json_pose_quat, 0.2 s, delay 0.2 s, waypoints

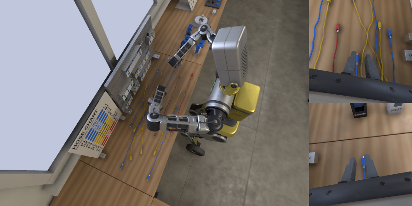R 446 -299 71, 11 -63 -77, -98 -18 0, 22. L 423 220 74, 7 64 -77, 99 -11 0, 22. Base. Camera 176 534 1155, 23 -34 -91, -90 -44 -6
{"right": {"position": [0.446, -0.299, 0.071], "rotation": [0.221, 0.721, -0.602, 0.262], "gripper": 0.022}, "left": {"position": [0.423, 0.220, 0.074], "rotation": [0.227, -0.701, -0.625, -0.255], "gripper": 0.022}, "base": [0.000, 0.000, 0.000]}

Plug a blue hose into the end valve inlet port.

{"right": {"position": [0.446, -0.302, 0.048], "rotation": [0.235, 0.686, -0.642, 0.249]}, "left": {"position": [0.421, 0.220, 0.048], "rotation": [0.248, -0.650, -0.678, -0.238]}}
